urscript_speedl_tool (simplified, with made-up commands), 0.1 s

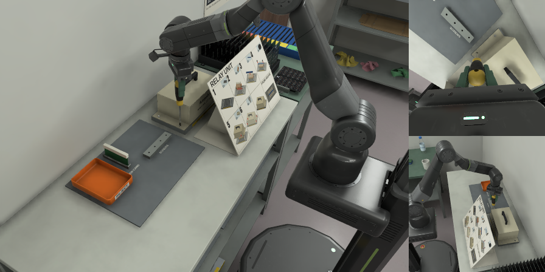R -48 738 1038, 0 100 0, -35 0 94, 31. Base. Camera 934, 4 68 74, 100 -5 0

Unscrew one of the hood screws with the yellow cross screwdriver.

speedl(in_tool([-0.007, -0.005, 0.000, 0.01, 0.02, -2.02]), a=5)
rq_move(204)
set_base([0.000, 0.000, 0.00])
